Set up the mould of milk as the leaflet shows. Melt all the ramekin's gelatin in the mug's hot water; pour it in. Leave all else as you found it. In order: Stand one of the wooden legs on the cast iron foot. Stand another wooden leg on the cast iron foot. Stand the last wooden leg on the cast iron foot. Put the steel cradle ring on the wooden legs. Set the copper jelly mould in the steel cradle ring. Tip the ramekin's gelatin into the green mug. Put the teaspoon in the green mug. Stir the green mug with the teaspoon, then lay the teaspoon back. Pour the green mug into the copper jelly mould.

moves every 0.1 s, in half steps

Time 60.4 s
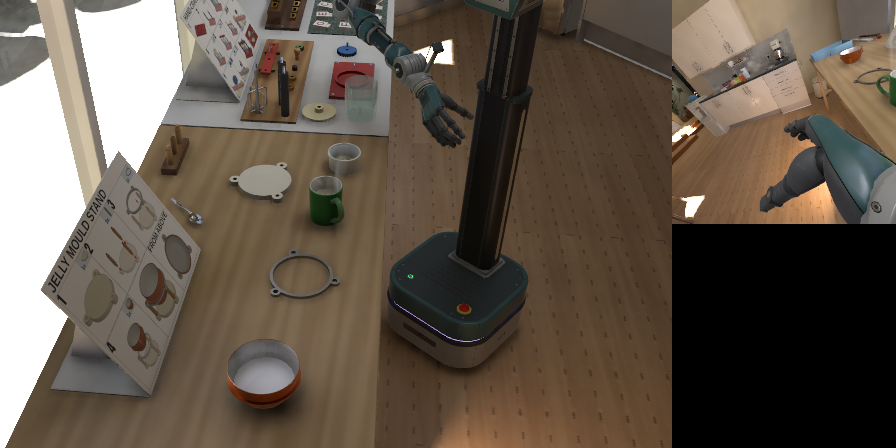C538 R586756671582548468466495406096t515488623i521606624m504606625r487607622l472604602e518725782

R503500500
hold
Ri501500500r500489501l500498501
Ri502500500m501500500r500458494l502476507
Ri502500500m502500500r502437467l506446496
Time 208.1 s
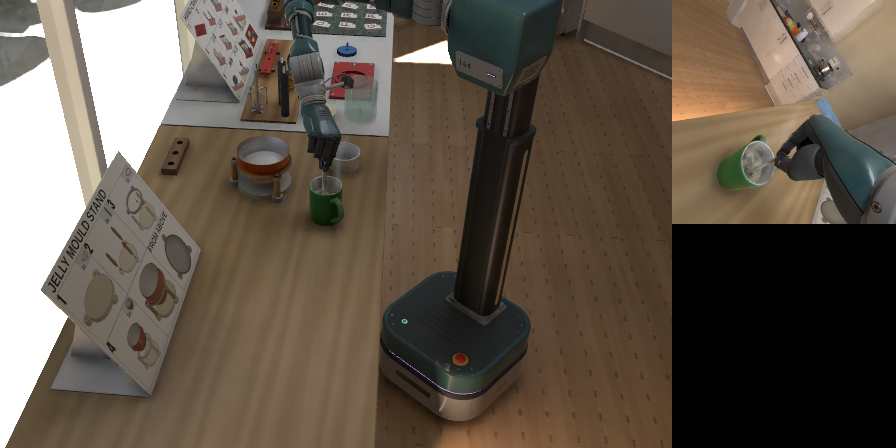C538 R498754623490597477546484413000t515542624i517553626m506545562r490543556l478542551e484690733

R492498477t507521491
hold
hold
hold
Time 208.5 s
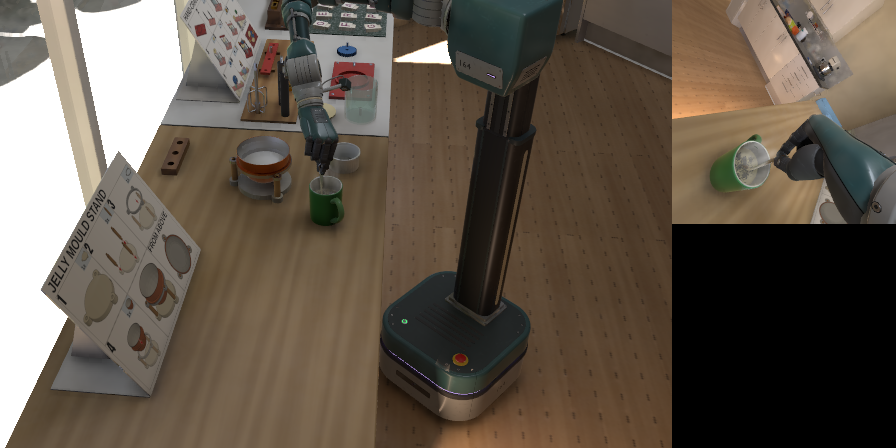C538 R497754621489597477546484413000t517542624i517553626m506545562r490543556l478542551e483690730

hold
hold
hold
hold
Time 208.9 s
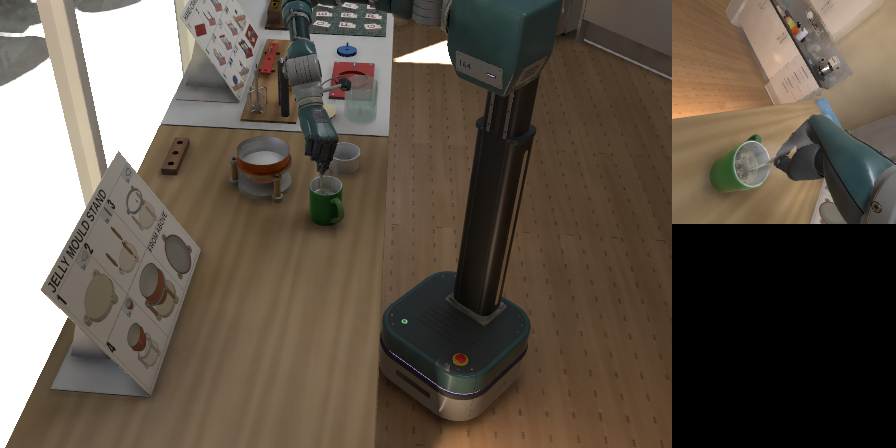C538 R497754621489597477546484413000t517542624i517553626m506545562r490543556l478542551e484690730

R518500493
R533500488
R535498502
R524498521
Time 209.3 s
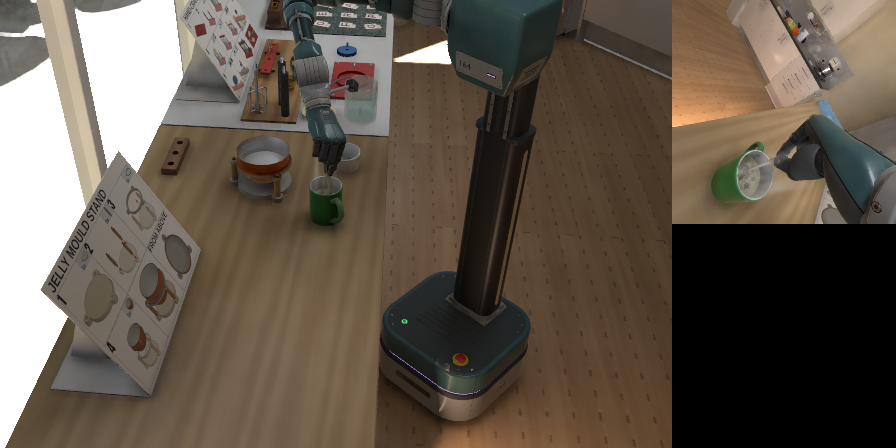C538 R502754620489597477546484413000t517542624i517553626m506545562r490543556l478542551e483690729

R501500530
R481500521
R473500498
R482500476t504521491i504477490
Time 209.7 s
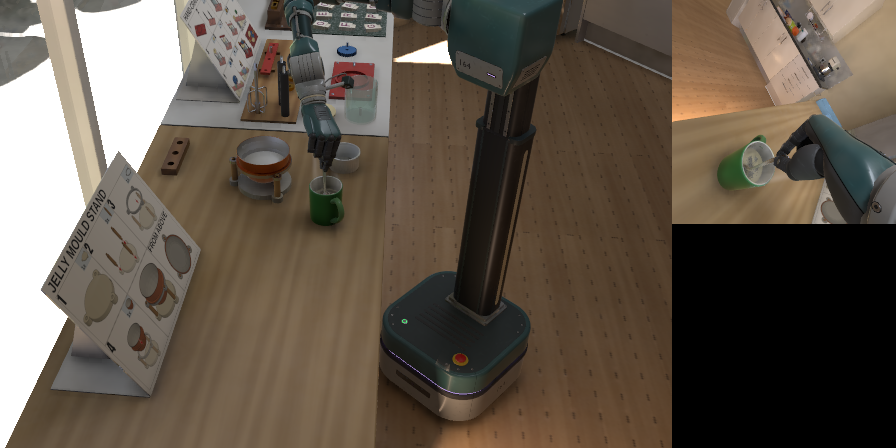C538 R498754623490597477546484413000t517542624i517553626m506545562r490543556l478542551e484690733

R506498469
R526498478
R534498503e500494500
R524498524
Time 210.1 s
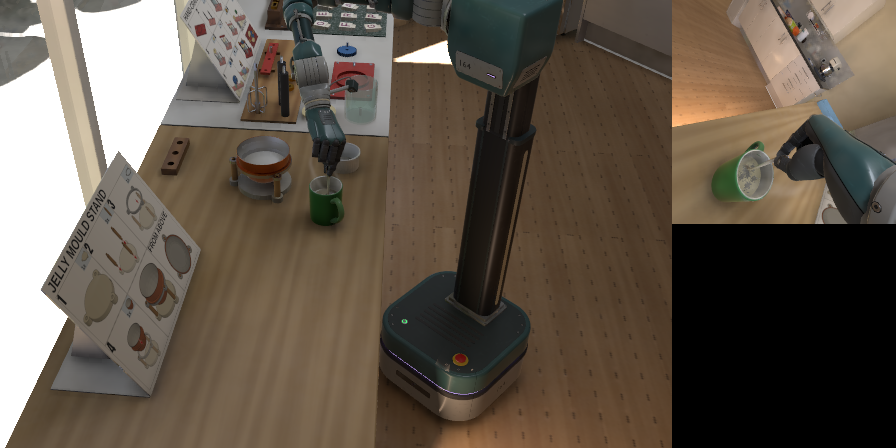C538 R502754620489597477546484413000t516542624i516553626m506545562r490543556l478542551e483690729

R501498530
R481500521
R475500497
R485500476
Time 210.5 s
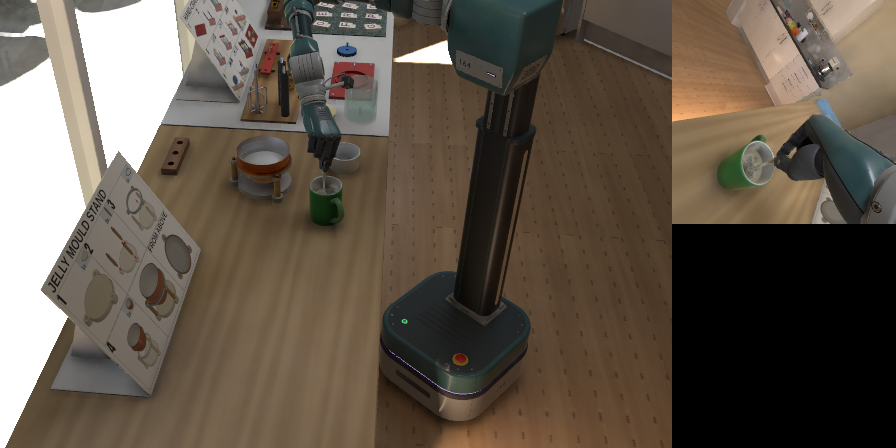C538 R498754623490597477546484413000t516542624i516553626m506545562r490543556l478542551e484690733

R506498469
R526498478
R534498503
R524498524
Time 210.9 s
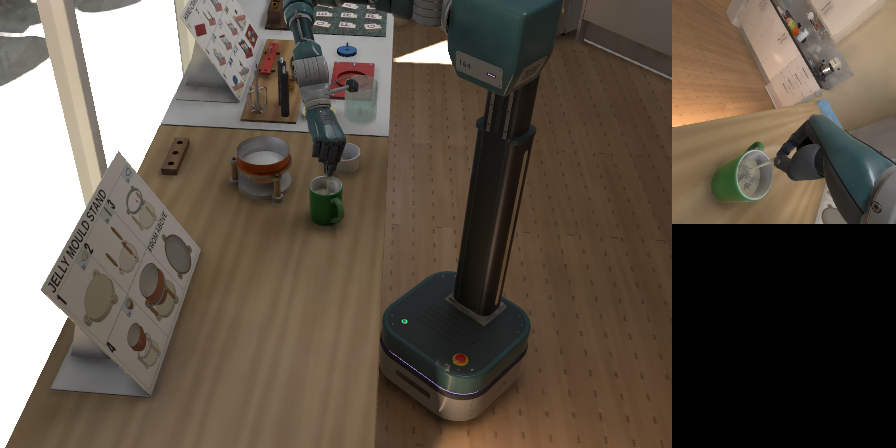C538 R502754620489597477546484413000t516542624i516553626m506545562r490543556l478542551e483690729

R501498530
R481500521
R475500497
R482500476e492496477
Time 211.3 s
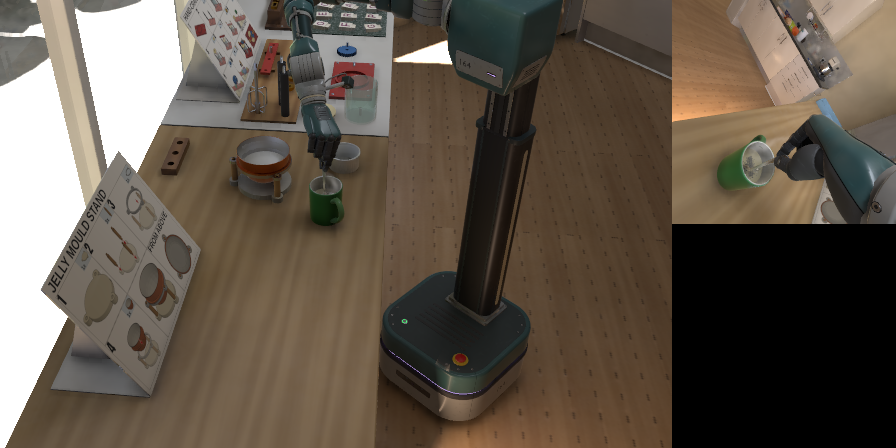C538 R498754623490597477546484413000t516542624i516553626m506545562r490543556l478542551e484690733

R506498469e489490469
R527498479
R534498503
R524500524
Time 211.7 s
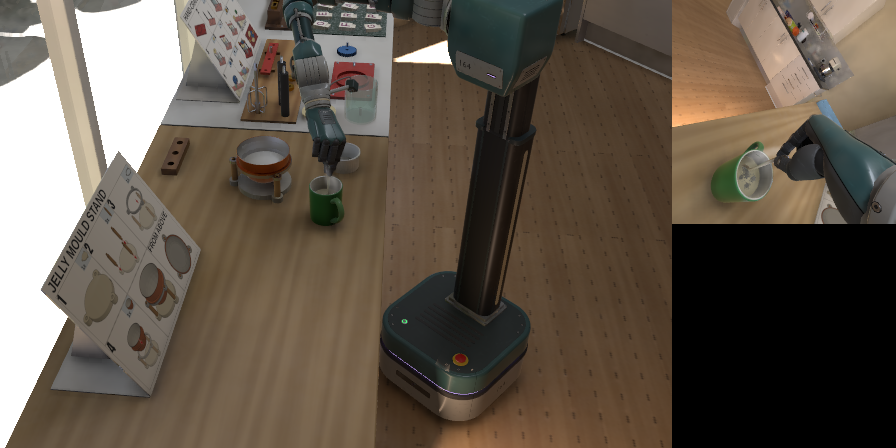C538 R502754620489597477546484413000t516542624i516553626m506545562r490543556l478542551e483689728

R503500531
R481500521
R475498497
R482498476
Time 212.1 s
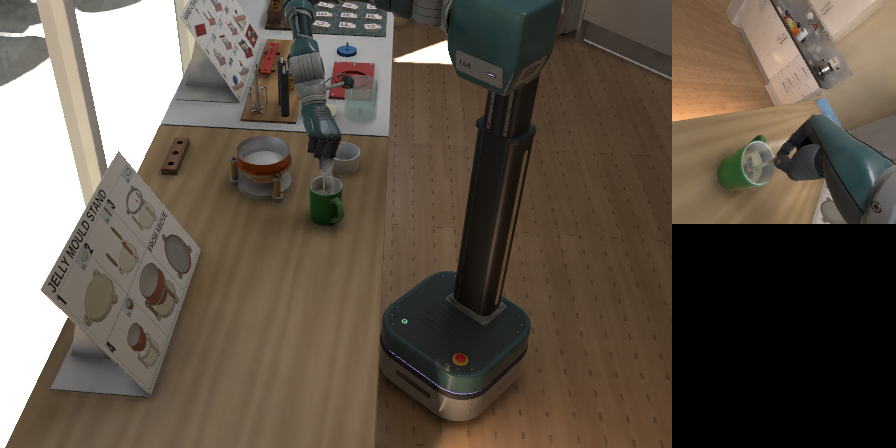C538 R498754623490597477546484413000t516542624i516553626m506545562r490543556l478542551e484689733

R506498469t504521491i505476489
R526500478
R534498503
R524498524
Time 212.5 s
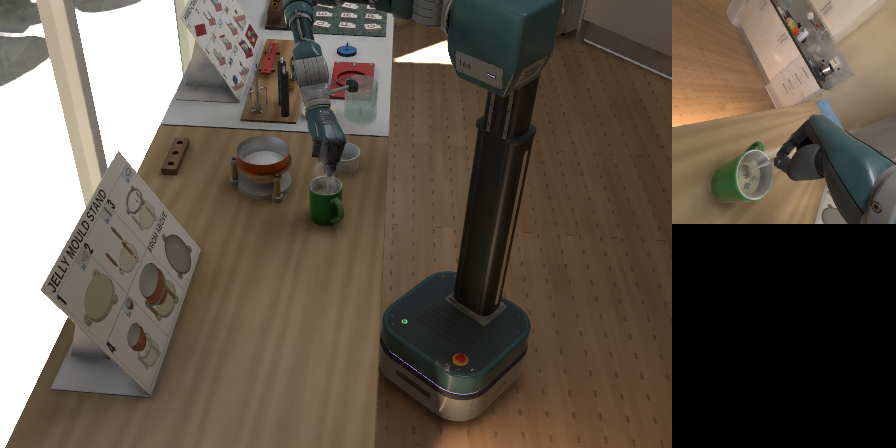C538 R502754620489597477546484413000t516542624i516553626m506545562r490543556l478542551e483689729

R503498531
R481500521
R473500495
R483500474
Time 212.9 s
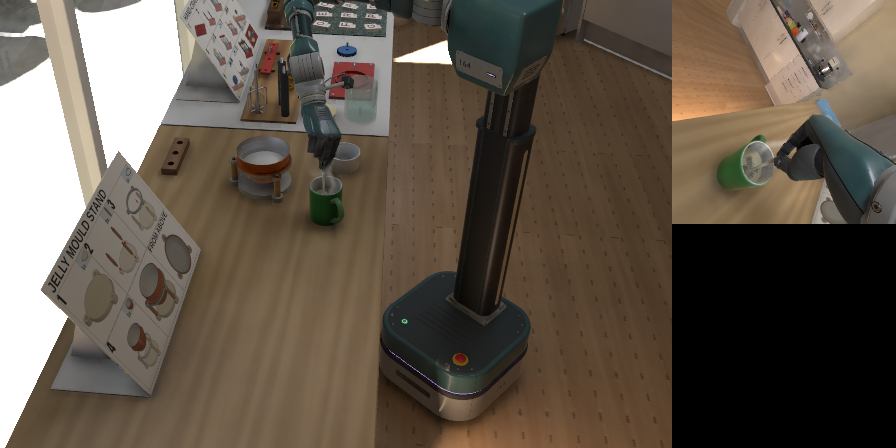C538 R498754623489597477546484413000t516542624i516553626m506545562r490543556l478542551e484690733

R507500470e489492472
R527498479
R534496503
R524498524t504520492
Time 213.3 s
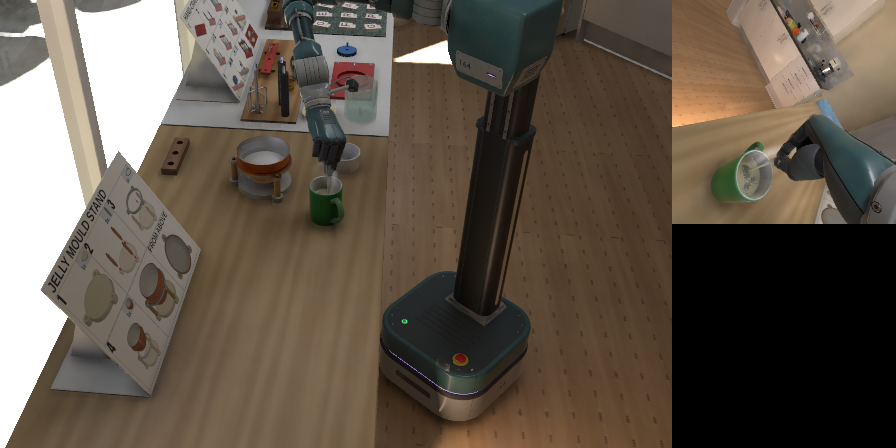C538 R502754620489597477546484413000t516542624i516553626m506545562r490543556l478542551e483688728

R500500531
R481500521
R475500497
R482500476
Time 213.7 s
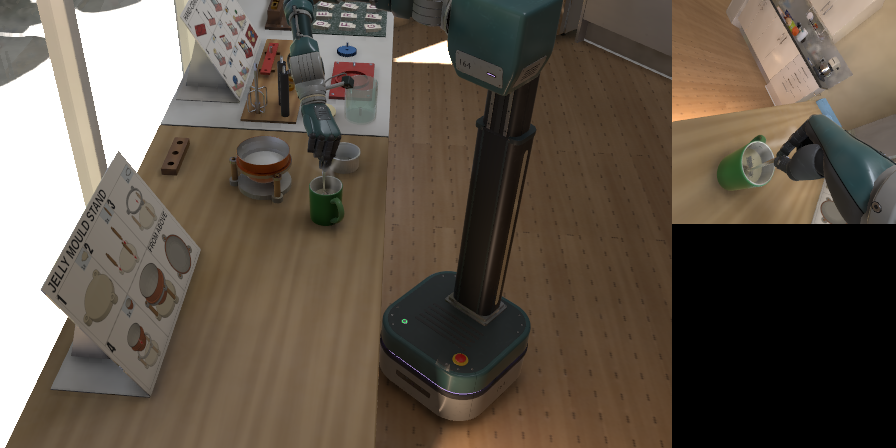C538 R498754623490597477546484413000t516541625i516553626m506545562r490543556l478542551e484689733

R492500477
R499498490
hold
hold
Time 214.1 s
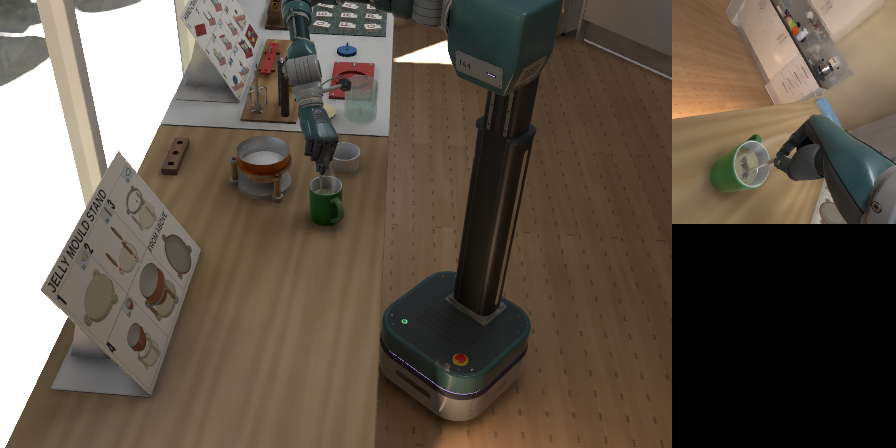C538 R497754621490597477546484413000t516541625i516553626m506545562r490543556l478542551e483689730

hold
Rt503521491
R511500494
R526498489
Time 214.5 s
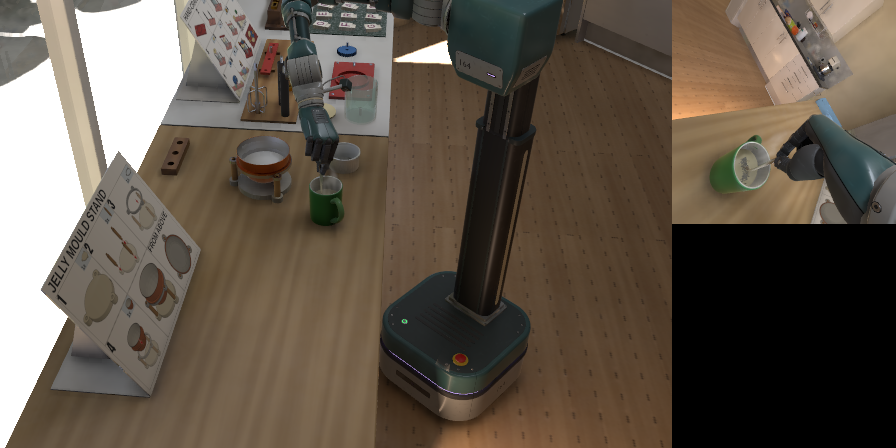C538 R498754620490597477546484413000t515541624i516553626m506545562r490543556l478542551e483689730

R534498495
R530498513
R512500527
R490500530
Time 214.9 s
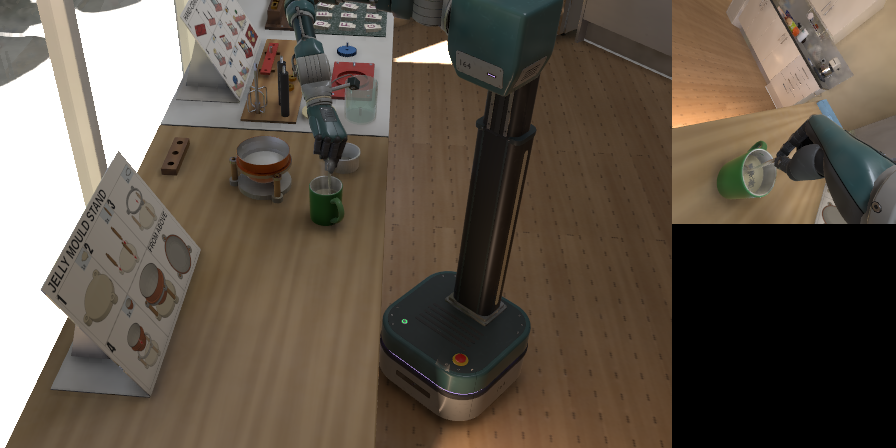C538 R501754623489597477546484413000t515541624i516553626m506545562r490543556l478542551e484689731

R477500511
R476500484e493494487
R495500469
R519498470
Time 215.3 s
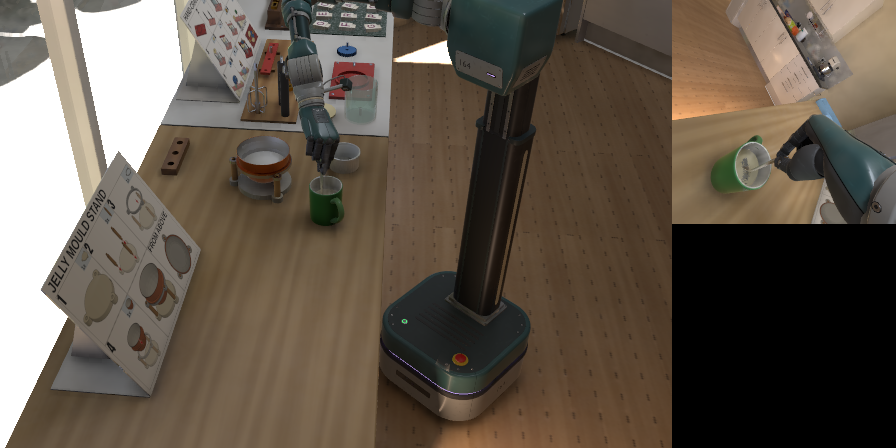C538 R498754620490597477546484413000t515541624i516553626m506545562r490543556l478542551e483688730

R531498492
R530498516
R514498528
R490500527
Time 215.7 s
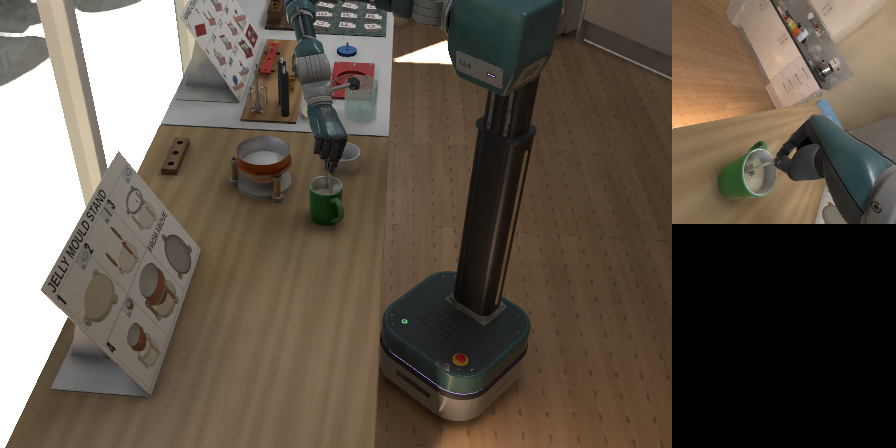C538 R502754623489597477546484413000t515541624i516553626m506545562r490543556l478542551e484688731

R477500508
R476500484
R495498472
R519500473
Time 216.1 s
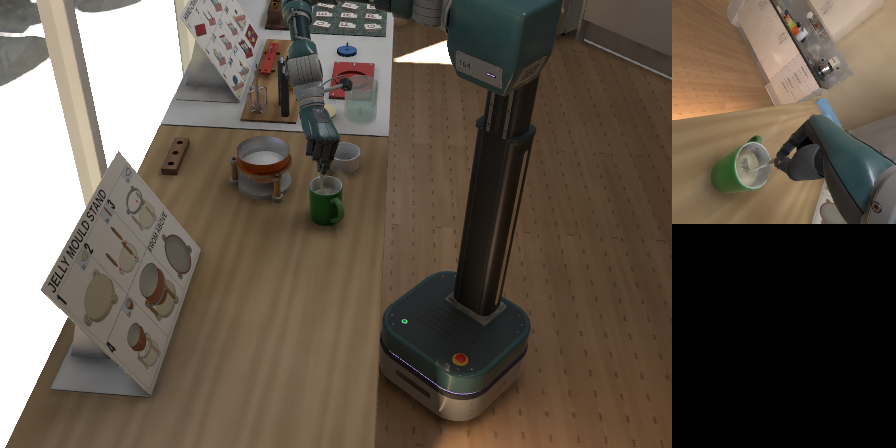C538 R498754620490597477546484413000t515541624i516553626m506545562r490543556l478542551e483689730

R531498492
R531498514
R514498528
R488500528
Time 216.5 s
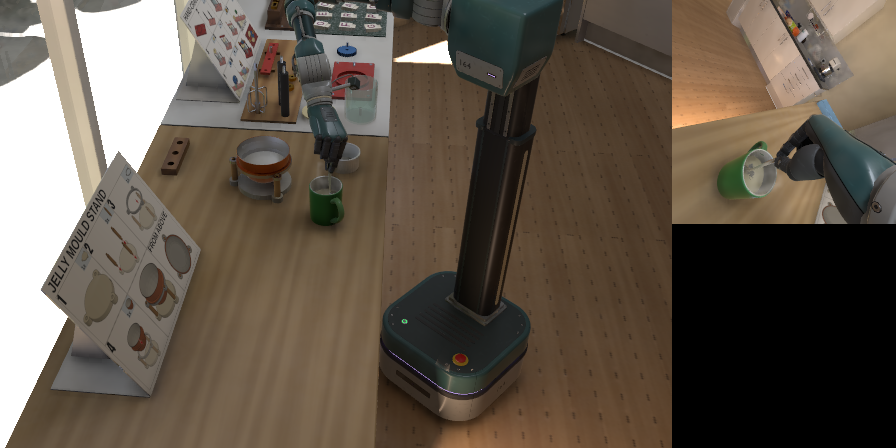C538 R502754623489597477546484413000t515541624i516553626m506545562r490543556l478542551e484689731

R476500510e503496511
R476500484
R495500469
R517500472
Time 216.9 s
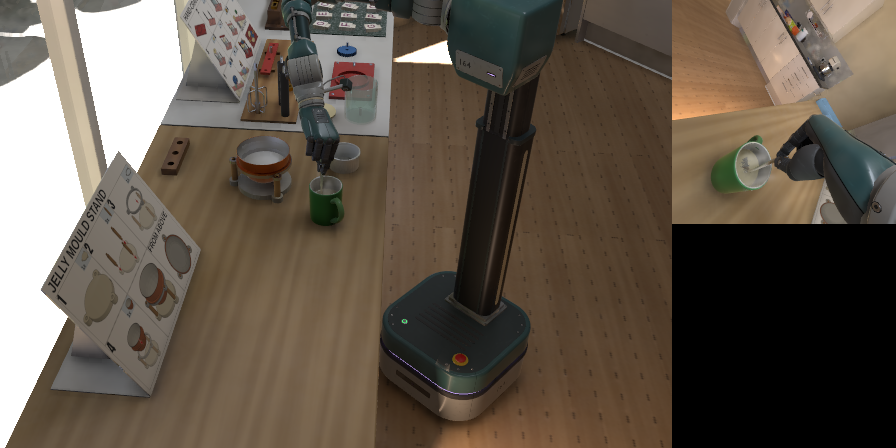C538 R498754620490597477546484413000t515541624i516553626m506545562r490543556l478542551e483688730

R531498492
R532496516
R514498528
R490498527
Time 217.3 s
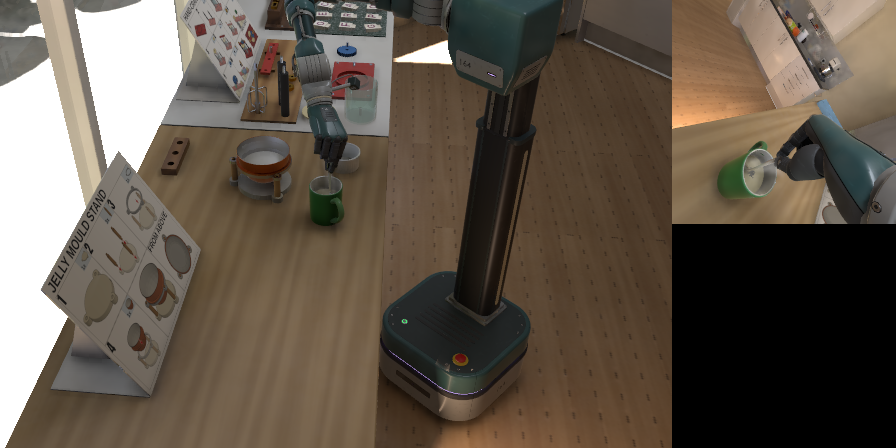C538 R502754623489597477546484413000t515541624i516553626m506545562r490543556l478542551e484688731

R476500510
R476500484
R493500470
R517498472e489494472
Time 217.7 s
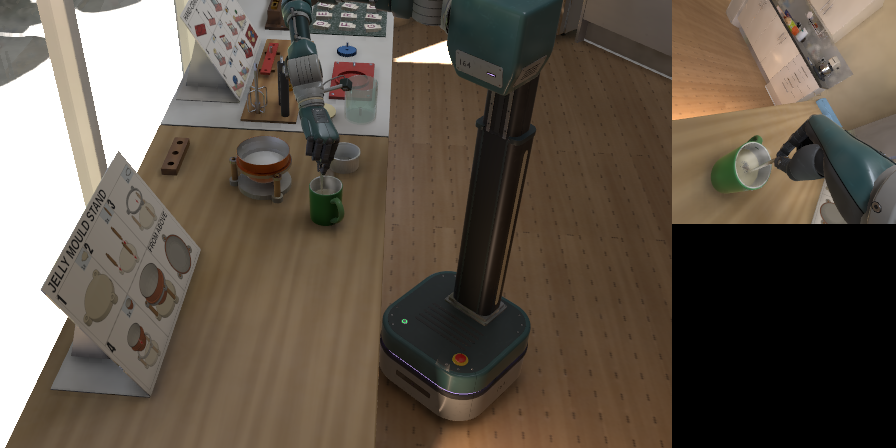C538 R498754620490597477546484413000t515541624i516553626m506545562r490543556l478542551e483689730

R531498492e499492490
R532498516e504496513
R514498528e510502530
R490498527e511502531
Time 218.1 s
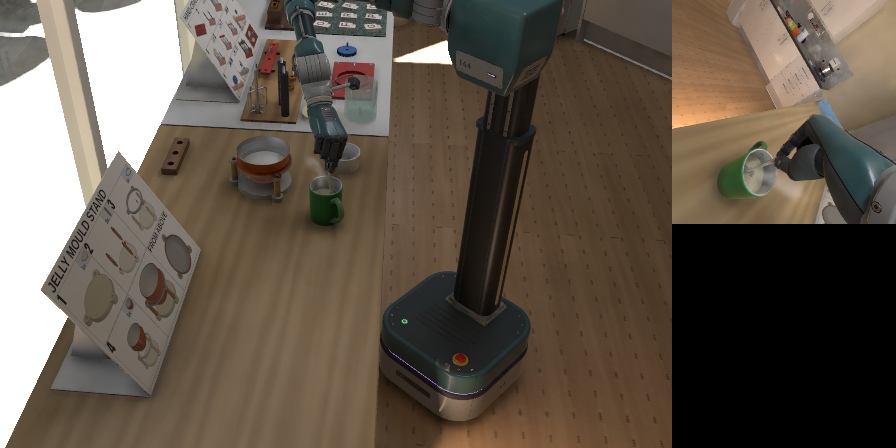C538 R501754623489597477546484413000t515541624i516553626m506545562r490543556l478542551e484688731

R476500510
R476500484
R495500469
R519500470
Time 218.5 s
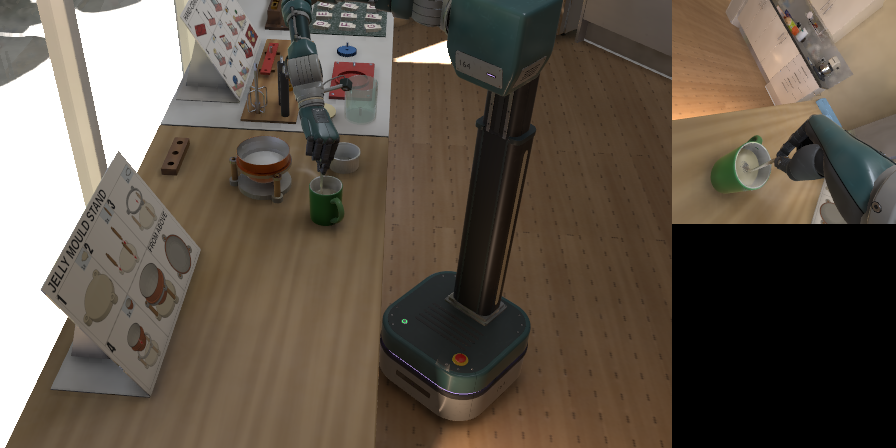C538 R498754620490597477546484413000t515541624i516553626m506545562r490543556l478542551e483688730

R531498492
R531498517
R514498528
R490500527
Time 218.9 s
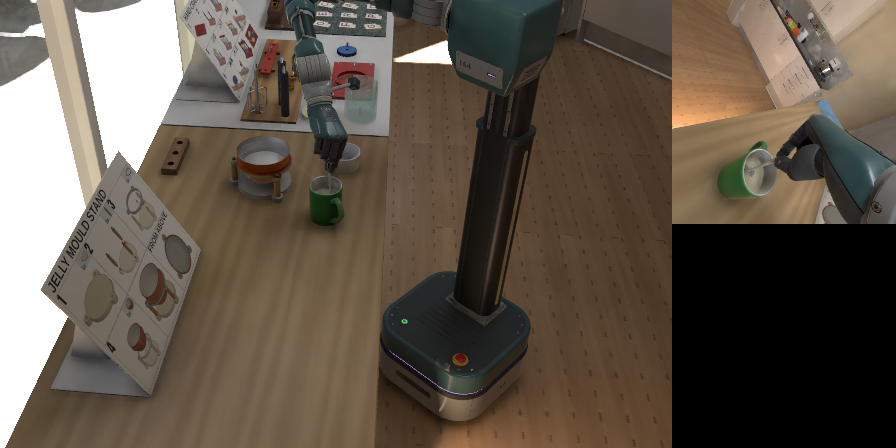C538 R502754623489597477546484413000t515541624i516553626m506545562r490543556l478542551e484688731

R476500510
R476500484
R486498474
Re494494486
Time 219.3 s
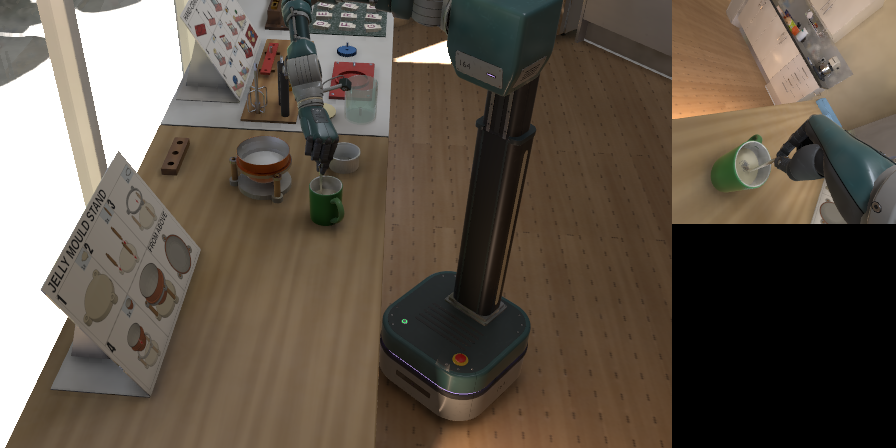C538 R497754620490597477546484413000t515541624i516553626m506545562r490543556l478542551e483688730

R503498497
hold
hold
hold
